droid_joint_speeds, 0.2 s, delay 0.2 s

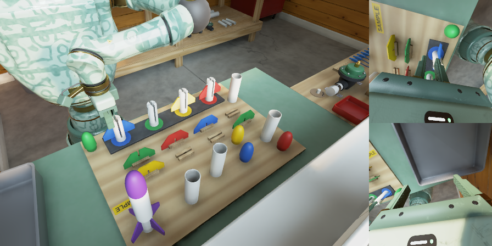R joints 115 51 -101 106 -114 108 -161, 478 -254 249, 0 0 -100, 0 -100 0, 110. L joints 99 26 -100 115 117 -98 38, 394 67 148, -1 0 -100, -99 -15 1, 21. Torso joints 306. Base. Camera 910 68 620, -63 30 -71, 43 90 1

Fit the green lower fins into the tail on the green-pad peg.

[0.00, 0.00, 0.00, 0.00, 0.00, 0.00, 0.00, 0.00, -0.28, -0.02, 0.06, -0.61, -0.22, 0.11, -0.57, 0.81, 0.000, 0.000, 0.000, 0.00]
